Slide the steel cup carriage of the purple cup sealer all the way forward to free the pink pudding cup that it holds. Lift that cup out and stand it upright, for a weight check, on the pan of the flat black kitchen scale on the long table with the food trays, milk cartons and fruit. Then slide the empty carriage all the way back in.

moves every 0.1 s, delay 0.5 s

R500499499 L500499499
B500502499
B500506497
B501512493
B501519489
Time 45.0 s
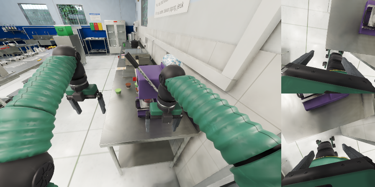C537 R523600313500600500600500503110e547548241 L439591331500600500600500503110e448552260 E498537

B501525486
B502530483
L497499498 B503536480
B503541477
B503546474
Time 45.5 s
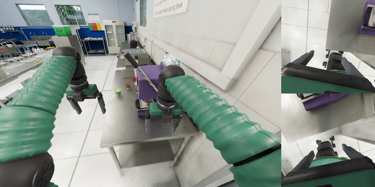C537 R523600313500600500600500503110e546548241 L438590331500600500600500503110e446552260 E498537

B504550471
B504554469
B504558467
B505562465
B506564464
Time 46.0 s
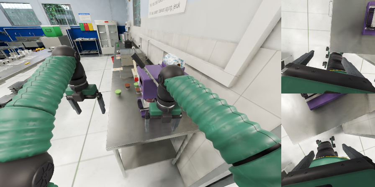C537 R523600313500600500600500503110e546548241 L438591331500600500600500503110e447552260 E498537

B506566463
L499499500 B505568461
B505570460
B506571460
B506571460
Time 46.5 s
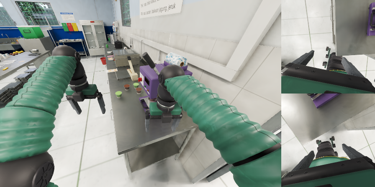C537 R523600314500600500600500503110e547548241 L438591331500600500600500503110e447552260 E498537

B506571460
B506570460
B506568461
B506566462
B505564464
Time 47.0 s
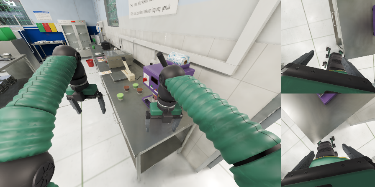C537 R523600314500600500600500503110e547548241 L439591332500600500600500503110e448552260 E498537

B505562465
B505558467
B504554469
B504550472
B503546474
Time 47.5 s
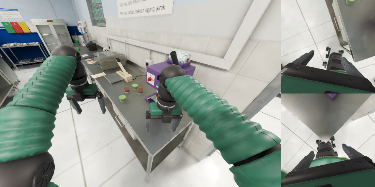C537 R523600313500600500600500503110e548548241 L439591332500600499600500503110e448552260 E498537

B503541477
B502536480
B502530483
B502525486
B501519489
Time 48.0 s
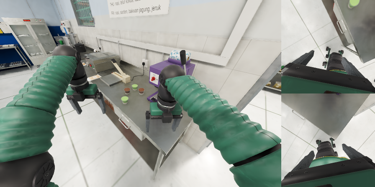C537 R524600313500600500600500503110e548548241 L439591332500600499600500503110e449552260 E498537

B500512493
B500506496
B503505496
R503499499 B509511490
B516523479
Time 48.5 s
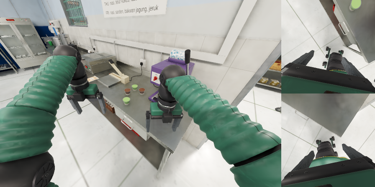C537 R524600313501600500600500503110e549548241 L440591331500600499600500503110e450552260 E498537

B524534469
B531542461
B534545457
B534545457
B532542460
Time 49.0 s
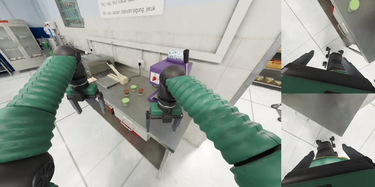C537 R522600314499600500600501503110e544548242 L438590332499600500600501503110e445552261 E498537

B527535466
B520526474
B511515485
hold
hold
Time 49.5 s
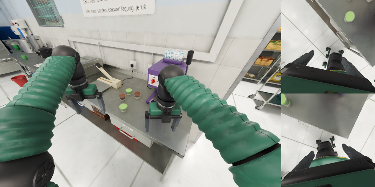C537 R524600313501600500600499503110e549548241 L439591332500600499600500503110e449552260 E498537

hold
hold
hold
hold
hold
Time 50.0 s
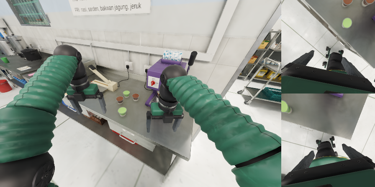C537 R525600313500600500600500503110e549548240 L440591331500600500600500503110e450552260 E498537

hold
hold
hold
R502503509501496498460
R503508520503491495460
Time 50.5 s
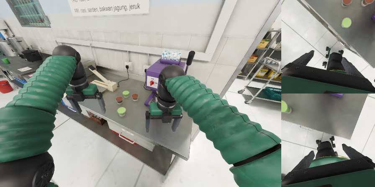C537 R523600313500600500600500503110e548548241 L439591331500600500600500503110e448552260 E498537

R504514533505487493460
R505518543506483491460
R506520549507480490460
R506520552508479489466
R506521553508479489500
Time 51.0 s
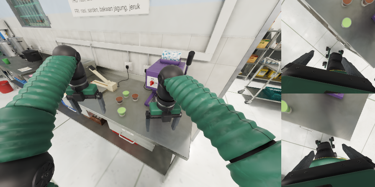C537 R524602318504600502599496509095e547548244 L439591332500600500600500503110e448552260 E498537

R506521553508479489500
R506521553508478489500
R506520554509478489500
R506520554509478489500
R505519553509479489500
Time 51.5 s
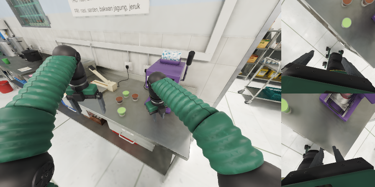C537 R527613343519597516588476541032e543551259 L439591331500600500600500503110e448552260 E498537

R504518549508480490500
R504516544507482491500
R503511533506486493500
R502506522505491496500
R501502511503495498500
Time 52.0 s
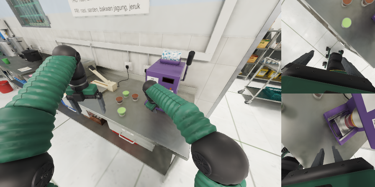C537 R530625372527589538559454566032e540557273 L439591331500600500600500503110e448552260 E498537

hold
hold
hold
R501498499
hold
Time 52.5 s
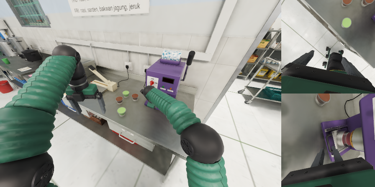C537 R531631388527582550538443573032e539562281 L439591331500600500600500503110e448552259 E498537

R501497498
R501497498
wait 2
R503506503
R505513508
R506517511
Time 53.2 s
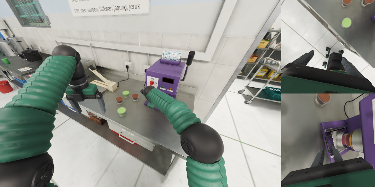C537 R531631388526582551538443573032e539561280 L439591331500600500600500503110e448552260 E498537

R507518511
R507518511501500500500
R506518511
R506515509
R505512507
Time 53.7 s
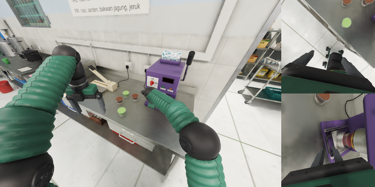C537 R532636391527582550538443573032e539564283 L439591331500600500600500503110e448552260 E498537

R503506504
R501501501
hold
R500498498500500500468
hold
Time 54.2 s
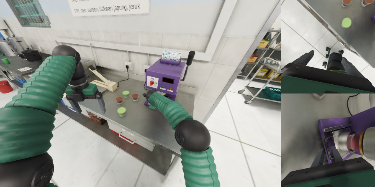C537 R535645396527582551538443573032e539568289 L439591331500600500600500503110e448552259 E498537

hold
hold
R499499497
R495499489
R489499478
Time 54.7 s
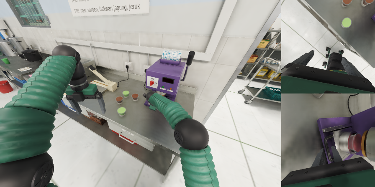C537 R536646397527582551538443573015e539568289 L439591331500600500600500503110e448552259 E498537

R484499468
R481499462
R480499460
R480499461
R481499463
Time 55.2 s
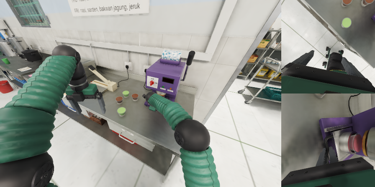C537 R533646392527582551537442573012e538566286 L439591331500600499600500503110e448552259 E498537

R483499466
R487499474
R491499482
R493499486
R494499488
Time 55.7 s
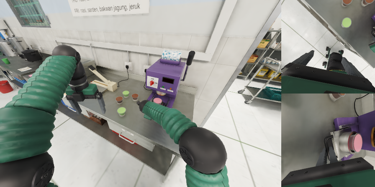C537 R523646373527581552537442572012e535558273 L439591331500600499600500503110e448552260 E498537

R496499492
hold
hold
hold
R499499496500501501519
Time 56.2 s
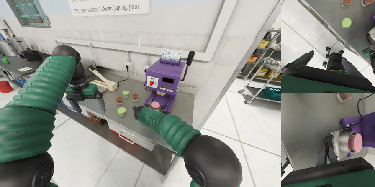C537 R518646364527582551537442573012e535555267 L439591331500600500600500503110e448552260 E498537

hold
hold
hold
R499493497497501502500
R496484491494503505500
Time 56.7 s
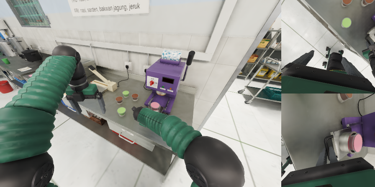C537 R518646363527582551537442573022e534555267 L439591331500600500600500503110e448552259 E498537

R496475491494508509539
R500471497498515511500
R504470506502521512500
R507471513504524512500
R510473516506525512500
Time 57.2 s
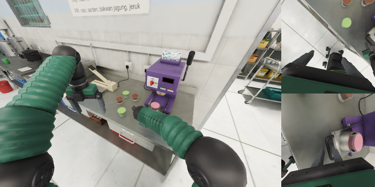C537 R517643361525585547541447574031e536554266 L439591331500600500600500503110e448552260 E498537

R511476518507525512500
R511480518507525512522
R509485515507525512500
R508490513507525512500
R506492511508525512500
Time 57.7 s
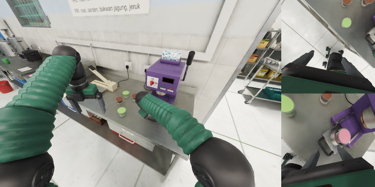C537 R519628365522588541575458550070e537554267 L439591331500600500600500503110e448552260 E498537

R507493511508525511500
R507494511508524511500
R507495511507524511500
R507495510507523511500
R506496509506520510500
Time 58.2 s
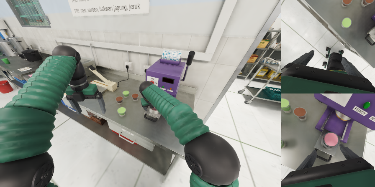C537 R523621373522588542596474504092e536556271 L439591331500600500600500503110e448552260 E498537

R505497507505515507500
R503498504503509504500
hold
hold
hold
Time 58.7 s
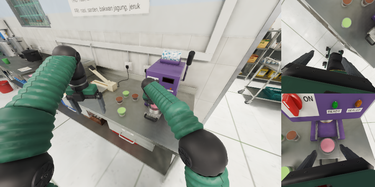C537 R526619379523587543592495461092e535559275 L439591331500600500600500503110e448552260 E498537

R503505503
R504513507501500500500
R506518510
R506518510
R505516509
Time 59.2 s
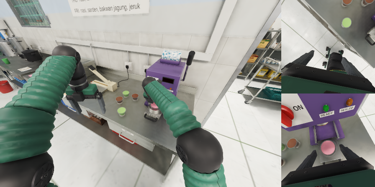C537 R527619381524587544588500453092e534559276 L439591331500600500600500503110e448552260 E498537

R504513506500499501500
R502506503
R501501500
hold
R501499499501500500497
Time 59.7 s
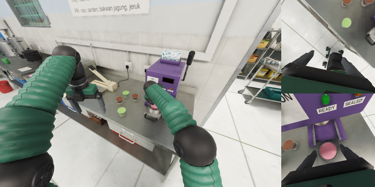C537 R529628386524587544588500453092e534562280 L439591331500600500600500503110e448552260 E498537

R501499499501500500496
R501498499500500500497
hold
R500499499500500500497
hold
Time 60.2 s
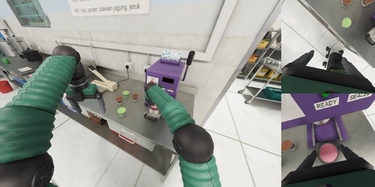C537 R530630387523587545589501454089e534562281 L439591331500600500600500503110e448552260 E498537

R500498499500500500497
R501498499
R501499499500500500497
hold
R500498499500500500497
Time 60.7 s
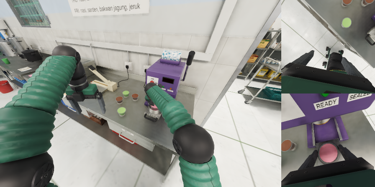C537 R530630387523586545589501454083e534562281 L439591331500600500600500503110e448552260 E498537

hold
hold
R501498499
R501498499501500500497
R501498499501500500496
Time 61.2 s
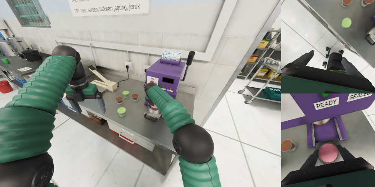C537 R530630387523587544589500454075e534563281 L439591331500600500600500503110e448552260 E498537

R500498498500500500508
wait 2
R501486499
R501473499
R501464498
R504462495
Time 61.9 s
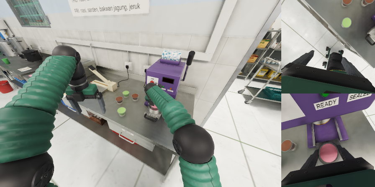C537 R530630387523586545589500454074e534562280 L439591331500600500600500503110e448552259 E498537

R512463484
R520466472
R525473464500498500500
R527480462500495500500
R526487464500490500500
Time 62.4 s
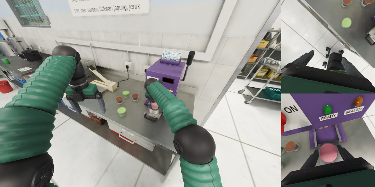C537 R530619386523587545589501454074e535562279 L439591331500600500600500503110e448552259 E498537

R523491467499485500500
R523494466499482500500
R524495465499481500500
R524495464500482500500
R522495466500483500500
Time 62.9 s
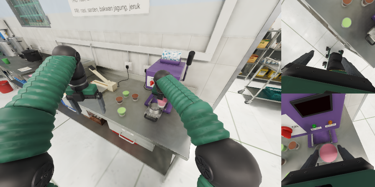C537 R541606371520586547591501459074e544551260 L439591331500600499600500503110e448552260 E498537

R517496472499486499500
R512497481499490499500
R506498490
hold
hold
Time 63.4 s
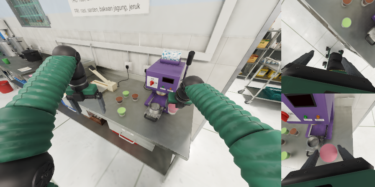C537 R553603353504586551600501491074e550548238 L439591331500600499600500503110e448552260 E498537

hold
hold
hold
R499498499
hold
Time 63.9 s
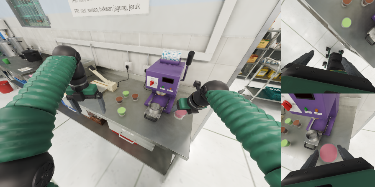C537 R558603347498586550600500503074e551548234 L439591331500600500600500503110e448552260 E498537

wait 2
E507500
E527498
E557496
E589494
E617493
E638492
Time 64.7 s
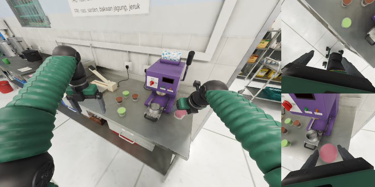C537 R558603347498586550600500503074e551548234 L439591332500600500600500503110e448552260 E498537

E648491
E646491
E634491
E611493
E581495
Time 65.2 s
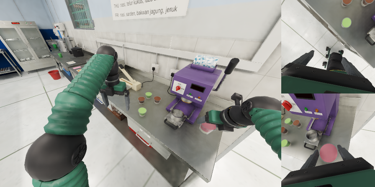C535 R600603313519586547593500462074e549548213 L485591347500600500593500462110e465552278 E522535

E547497
hold
hold
hold
hold
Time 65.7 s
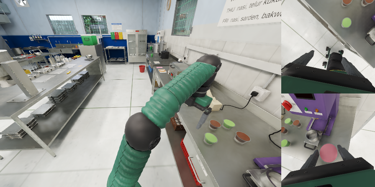C533 R631604224545586522543500410074e526549184 L569592326500600500543500410110e507553289 E564532

hold
hold
E497500
E483503
E458508
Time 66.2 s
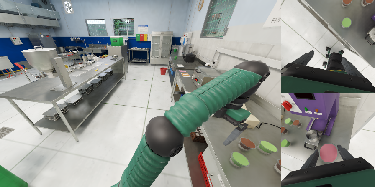C532 R630605209547586517532500405074e521549181 L580592317500600500533500406110e514554287 E571532

E427515
E397521
E372526
E355529
E348530
E351530
E363528
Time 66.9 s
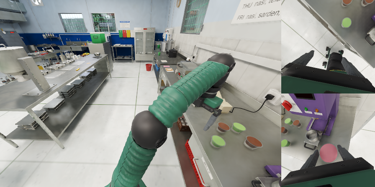C535 R630603245541586529557500418074e533548189 L553591336500600500557500418110e498552289 E555535

E384523
E412518
E446511
hold
hold
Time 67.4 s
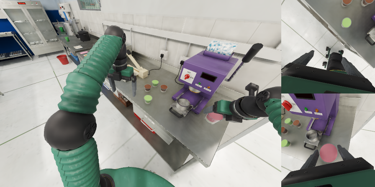C545 R579600335508586550599500484074e551545226 L460588343500600500599500484110e455549271 E509544

hold
hold
hold
hold
hold
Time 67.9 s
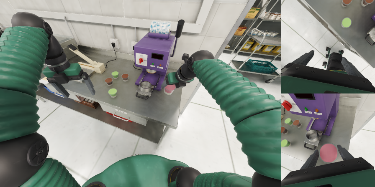C548 R543599355492586550599500515074e550544243 L427587325500600500599500515110e445548255 E491548

B501502501
B503506505
B506512509
B509517512
B512522515
R496498499 B515526519
B517530523
B519535526
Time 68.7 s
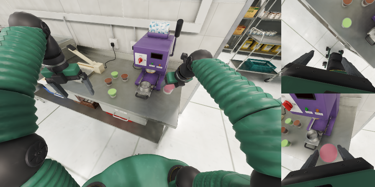C548 R542599355492586550599501515074e548544244 L426586325500600500599500515110e442548256 E491548

B521539529
B523543532
B524547534
B526550537
B528553539
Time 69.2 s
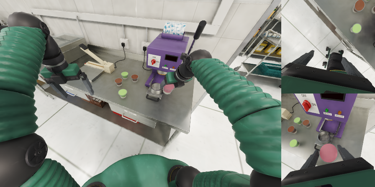C548 R541599355492586550599500515074e546544244 L426587325500600500599500515110e441548255 E491548

B529556541
B530559543
B531560544
B532562545
B532563546
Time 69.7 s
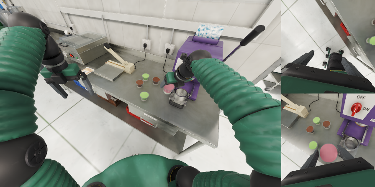C548 R541599355492586550599500515074e546544245 L426587325500600500599500515110e440548256 E491548

B532563546
B533563547
B533564547
B532563546
B531562545
